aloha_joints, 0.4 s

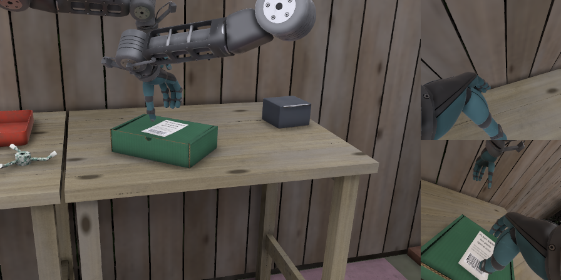R joints -40 38 -56 129 117 83 -80, 137 -162 120, 16 -8 -98, 89 -42 17, 66, tips 15 8 125, 21 88 126, 4 90 125, -13 90 122. L joints 52 6 -90 92 19 -81 118, 437 -145 180, -2 -37 -93, -93 -34 15, 96, tips 15 12 123, 21 -106 124, 4 -106 125, -12 -107 122. Torso joints 560. Base. Camera -1023 -277 458, 94 -2 -34, -1 -100 3
[0.900, 0.108, -1.578, 1.603, 0.327, -1.407, 2.067, 1.00, 0.015, 0.012, 0.123, 0.021, -0.106, 0.124, 0.004, -0.106, 0.125, -0.012, -0.107, 0.122, -0.700, 0.669, -0.979, 2.254, 2.034, 1.454, -1.397, 0.68, 0.015, 0.008, 0.125, 0.021, 0.088, 0.126, 0.004, 0.090, 0.125, -0.013, 0.090, 0.122, 0.560, 0.000, 0.000, 0.000]

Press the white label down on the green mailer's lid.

[0.899, 0.108, -1.578, 1.603, 0.327, -1.407, 2.067, 1.00, 0.015, 0.012, 0.123, 0.021, -0.106, 0.124, 0.004, -0.106, 0.126, -0.012, -0.106, 0.122, -0.655, 0.672, -0.918, 2.212, 2.198, 1.382, -1.415, 0.73, 0.015, 0.004, 0.125, 0.021, 0.088, 0.125, 0.004, 0.089, 0.125, -0.013, 0.090, 0.122, 0.560, 0.000, 0.000, 0.000]
